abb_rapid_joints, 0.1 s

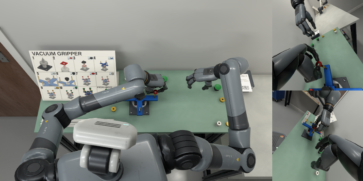R joints -21 52 40 120 96 -98 -52, 359 -453 212, 0 0 -100, 50 87 0, 46, tips 17 15 123, 26 78 125, 6 78 125, -13 40 66. L joints 59 6 -65 96 54 -66 8, 402 -263 173, -1 -1 -100, -9 100 -1, 7, tips 17 -29 108, 25 -60 109, 6 -45 64, -14 -43 57. Torso joints 749. Camera -39 -46 1141, 43 -12 -89, -25 -97 0
T_ROB_R: MoveAbsJ [-20.9,51.5,40.0,120.2,96.5,-97.6,-52.0], vmax, fine, tool0;
T_ROB_R: g_MoveTo 46.3;
T_ROB_R: Set_thumb [16.6,15.5,123.3];
T_ROB_R: Set_index [26.4,78.1,125.0];
T_ROB_R: Set_middle [5.6,78.4,124.5];
T_ROB_R: Set_ring [-13.1,40.3,66.4];
T_ROB_L: MoveAbsJ [59.2,6.2,-65.1,96.3,54.0,-65.8,7.6], vmax, fine, tool0;
T_ROB_L: g_MoveTo 7.1;
T_ROB_L: Set_thumb [16.7,-28.9,108.0];
T_ROB_L: Set_index [25.1,-59.7,109.3];
T_ROB_L: Set_middle [5.6,-45.5,63.9];
T_ROB_L: Set_ring [-13.6,-43.3,56.8];
Set_torso [749.0];

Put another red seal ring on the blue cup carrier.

T_ROB_R: g_MoveTo 46.1;
T_ROB_R: Set_thumb [16.7,14.9,123.3];
T_ROB_R: Set_index [26.6,78.1,125.0];
T_ROB_R: Set_middle [5.6,78.4,124.6];
T_ROB_L: MoveAbsJ [58.7,6.1,-65.7,96.0,53.6,-65.2,7.5], vmax, fine, tool0;
T_ROB_L: g_MoveTo 0.0;
T_ROB_L: Set_thumb [17.8,-34.6,105.8];
T_ROB_L: Set_index [24.6,-54.6,106.8];
T_ROB_L: Set_middle [5.6,-45.5,63.8];
T_ROB_L: Set_ring [-13.4,-42.5,57.5];
